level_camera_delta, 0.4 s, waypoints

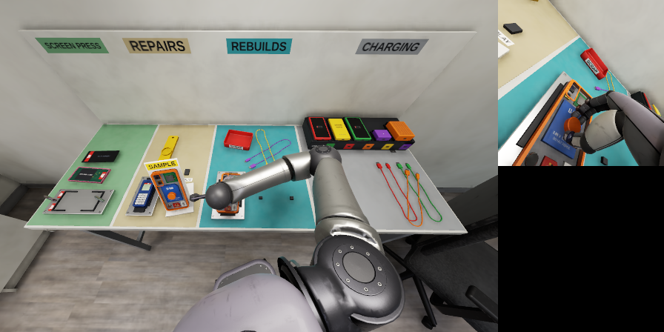R -77 580 283, -3 100 0, 20 1 98, 19, tips 13 21 104, 21 53 105, 5 53 105, -9 36 47. Base. Head -21 55. Camera 626, 0 82 57, 100 0 0

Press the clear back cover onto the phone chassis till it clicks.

R500493500500499500485t501512497i498495498m500493497r500500500 B499499499
